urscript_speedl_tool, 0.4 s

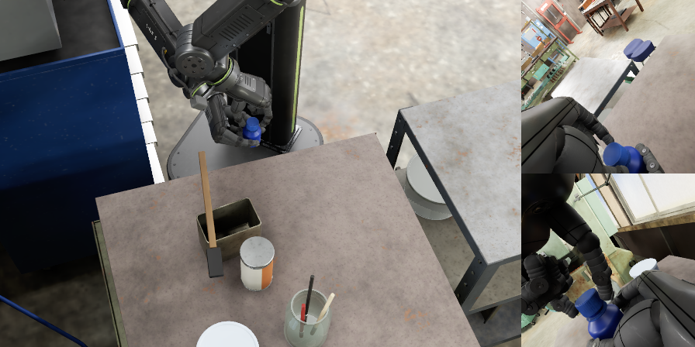R 1 1042 792, 92 27 -29, -31 0 -95, 13, tips 13 20 105, 14 53 105, 5 39 51, -9 36 47, -19 35 42. L -5 1001 796, 0 100 0, -100 0 2, 15, tips 13 -20 105, 13 -58 106, 6 -36 62, -8 -33 55, -18 -33 50. Camera 1349, 1 83 56, 100 -1 0

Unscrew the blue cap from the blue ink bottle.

speedl(in_tool([0.000, -0.001, -0.001, 0.00, 0.00, 0.00]), a=5) # right
rq_move(254) # right
set_thumb([0.000, 0.000, 0.000]) # right
set_index([0.000, 0.000, 0.000]) # right
set_middle([0.000, 0.000, 0.000]) # right
set_ring([0.000, 0.000, 0.000]) # right
set_little([0.000, 0.000, 0.000]) # right
speedl(in_tool([0.000, 0.001, 0.001, 0.00, 0.00, 0.29]), a=5) # left
rq_move(207) # left
set_thumb([0.000, 0.000, 0.000]) # left
set_index([0.000, 0.000, 0.000]) # left
set_middle([0.000, 0.000, 0.000]) # left
set_ring([0.000, 0.000, 0.000]) # left
set_little([0.000, 0.000, 0.000]) # left
